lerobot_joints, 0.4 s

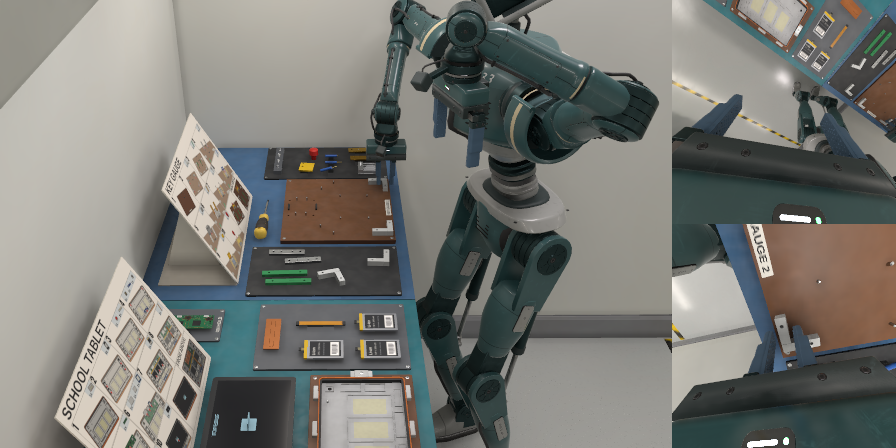R joints 65 97 -126 136 41 -50 -14, 156 -363 32, 0 0 -100, 94 -34 0, 26. L joints 159 62 -126 94 -58 115 -151, 360 379 521, 0 0 -100, 0 -100 0, 110. Torso joints 475. Base. Camera 960 1428 1109, -29 -80 -53, -94 34 0
{"right_j1.pos": 65.3, "right_j2.pos": 97.4, "right_j3.pos": -125.5, "right_j4.pos": 135.6, "right_j5.pos": 40.8, "right_j6.pos": -49.9, "right_j7.pos": -14.1, "right_grip.pos": 23, "left_j1.pos": 159.4, "left_j2.pos": 61.6, "left_j3.pos": -126.3, "left_j4.pos": 93.9, "left_j5.pos": -58.4, "left_j6.pos": 115.1, "left_j7.pos": -150.8, "left_grip.pos": 100, "t1.pos": 475.3, "forward.pos": 0.0, "left.pos": 0.0, "turn_left.pos": 0.0}

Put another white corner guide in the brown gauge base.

{"right_j1.pos": 65.8, "right_j2.pos": 93.9, "right_j3.pos": -116.2, "right_j4.pos": 141.4, "right_j5.pos": 47.7, "right_j6.pos": -59.9, "right_j7.pos": -32.0, "right_grip.pos": 23, "left_j1.pos": 159.3, "left_j2.pos": 61.5, "left_j3.pos": -126.3, "left_j4.pos": 93.8, "left_j5.pos": -58.4, "left_j6.pos": 115.0, "left_j7.pos": -150.8, "left_grip.pos": 100, "t1.pos": 475.3, "forward.pos": -0.1, "left.pos": 0.0, "turn_left.pos": 0.0}
